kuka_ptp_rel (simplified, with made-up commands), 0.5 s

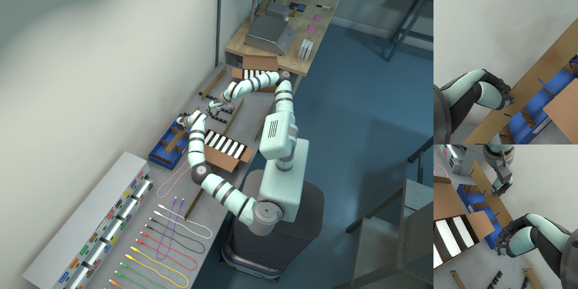R joints 59 99 -36 128 104 -76 65, 446 -301 221, 0 0 -100, 98 17 0, 13, tips 13 26 105, 20 52 105, 6 52 106. L joints 103 6 -69 58 75 -85 89, 584 -177 184, 11 -4 -99, -97 23 -12, 0, tips 13 -33 104, 20 -45 106, 6 -44 105. Torso joints 236. Base. Camera 156 661 1348, 15 -56 -81, -95 -31 3

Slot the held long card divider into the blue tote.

R: GRIP(13.7)
L: PTP_REL {A1 -2.76, A2 -0.81, A3 -3.64, A4 0.04, A5 -3.26, A6 4.01, A7 1.29}
L: GRIP(0.3)
